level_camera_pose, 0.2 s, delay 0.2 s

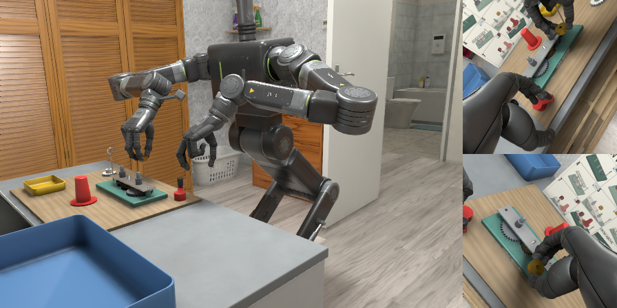R -267 259 1067, 0 100 0, -47 -1 -88, 20, tips 15 30 124, 24 64 125, 5 64 125, -10 43 56, -22 42 51. L -96 268 990, 0 100 0, 97 0 25, 50, tips 15 -14 124, 24 -79 125, 7 -80 126, -10 -40 66, -22 -39 59. Base. Camera 361, -1 24 97, 100 3 0
R433565517500600500453499412020t500500500i500500500m500500500r500500500l500500500 L476567498500600500597500525050t500500500i500500500m500500500r500500500l500500500 B500500500

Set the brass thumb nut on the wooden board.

R422571537500600500442500419005t501517495i498490497m500491497r500500501 L471565498500600500595500530050r500499500l501499499
